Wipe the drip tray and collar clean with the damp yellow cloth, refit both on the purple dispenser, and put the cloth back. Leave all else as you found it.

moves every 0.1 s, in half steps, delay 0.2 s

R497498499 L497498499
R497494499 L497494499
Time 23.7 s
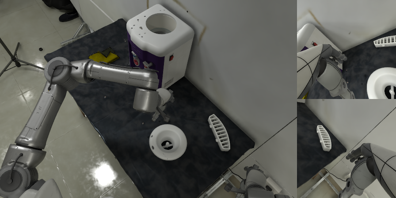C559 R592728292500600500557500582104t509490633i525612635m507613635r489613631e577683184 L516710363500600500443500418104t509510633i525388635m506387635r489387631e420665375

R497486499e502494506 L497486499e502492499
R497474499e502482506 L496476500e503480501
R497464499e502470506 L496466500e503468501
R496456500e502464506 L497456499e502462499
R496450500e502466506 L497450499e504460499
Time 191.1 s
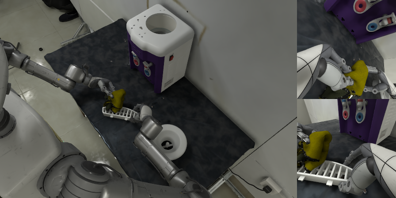C559 R482762383446582518531500595040t514521634i525579636m507576635r489572631e538704271 L455751407565514425444442441004t516467636i525447635m502446636r489455629e330691425

Rt498519496 Lt505459481
Rt498519496 Lt505462484i494519491m504512494
Rt498519496 Lt505462484i494518491
Rt498519496 Lt504470490i496514494m502510495r500498501
Rt498519496 Lt503472490i495513494r500498501
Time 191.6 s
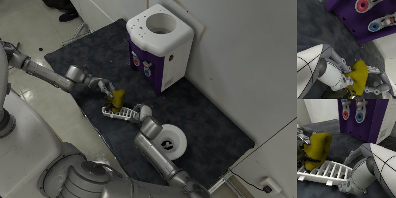C559 R482762383446582518531500595040t514521634i525579636m507576635r489572631e538704271 L455752407565514425444442441004t516467636i526448635m506445637r489454629e330692425

Rt498519496 Lt504468488i493514494m498512494r500499500
Rt498519496i499488497 Lt505464486i492514493m499513493
Rt498519496 Lt504471490i495512495m499511494
Rt498519496 Lt503477493i496510496m498510495r500499501
Rt498519496 Lt503473491i496512495m497511495
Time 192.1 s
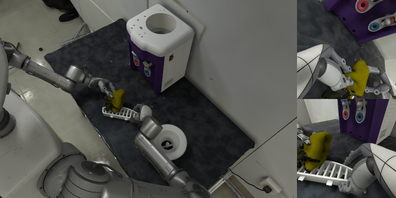C559 R482762383446582518531500595040t514521634i525579636m507576635r489572631e538704271 L455752407565514425444442441005t516467636i526447635m508444637r489452630e330691425

Rt498519496 Lt503476492i498511495m498510495
Rt498519496 Lt503474492i496511495
Rt498519496 Lt503476493i496511496
Rt498519496 Lt503476492
Rt498519496 Lt503473491i496514495m500511495
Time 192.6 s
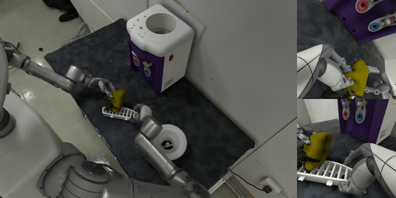C559 R482762383446582518531500595040t514521634i525579635m507576635r489572631e538704271 L455752407565514425444442441006t515468636i525446636m506444638r489451630e330692425

Rt498519496 Lt504469489i496515493m500512494r500501499
Rt498519496 Lt504466487i496517492m499513493
Rt498519496 Lt504469489i498515494m499512494
Rt498519496 Lt504465487i498516493
Rt498519496 Lt504471490i496513494m499511494r500499500
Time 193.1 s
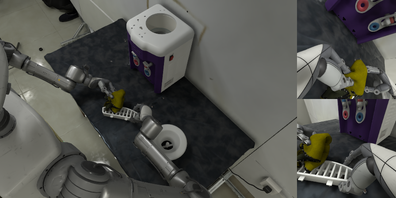C559 R482762383446582518531500595040t514521634i525579635m507576635r489572631e538704271 L455752407565514425444442441006t515468636i525448635m507445637r489452630e330692425

Rt498519496 Lt503473491i495510496m497510495
Rt498519496 Lt504469489i495513494m498512494
Rt498519496 Lt503472491i497512495m499511495
Rt498519496 Lt503476492i496509496m499510495r500499501
Rt498519496r499498499 Lt503473491i495511495m498511494
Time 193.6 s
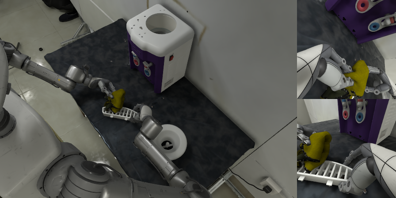C559 R482762383446582518531500595040t514521634i525579635m507576635r489572631e538704271 L455752407565514425444442441005t515468636i527448635m508444638r489451630e330692425

Rt498519496 Lt503472490
Rt498519496 Lt503475492i497508496m499510495
Rt498519496m500494498 Lt503475492i497509496
Rt498519496 Lt503476493
Rt498519496r501499500 Lt503476493
